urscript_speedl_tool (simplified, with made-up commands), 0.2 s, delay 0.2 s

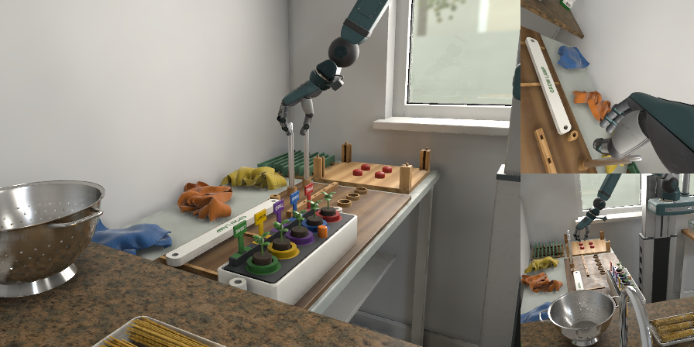R 90 188 1148, -3 98 17, -98 -6 20, 21, tips 15 29 124, 21 65 126, 4 65 125. Base. Camera 427, -1 26 97, 100 4 0

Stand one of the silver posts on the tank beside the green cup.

speedl(in_tool([-0.180, 0.079, -0.021, 0.15, 0.27, 0.60]), a=5)
rq_move(199)
set_thumb([0.000, 0.000, 0.000])
set_index([0.000, 0.000, 0.000])
set_middle([0.000, 0.000, 0.000])
set_base([0.000, 0.000, 0.00])
